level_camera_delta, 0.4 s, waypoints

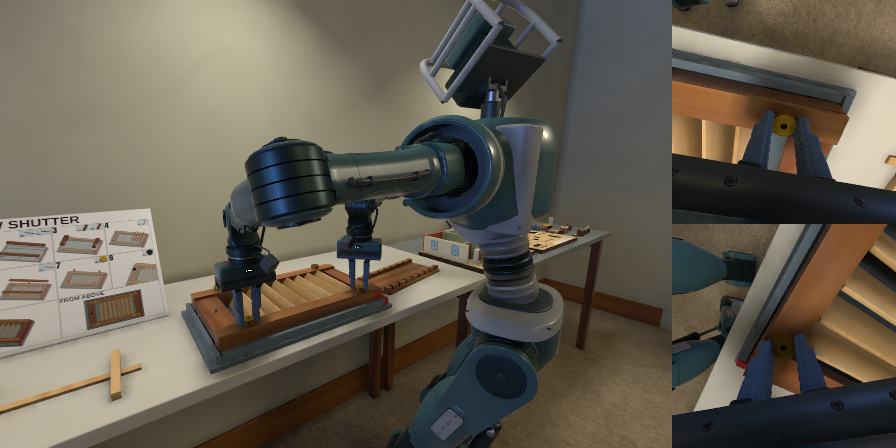R 61 309 777, 1 100 0, -98 1 19, 22. L -182 311 601, 0 100 0, -82 0 -58, 22. Base. Camera 388, 0 19 98, 100 0 0

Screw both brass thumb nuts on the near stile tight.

R499501499500602501478 L501500500500604500479 B500500500
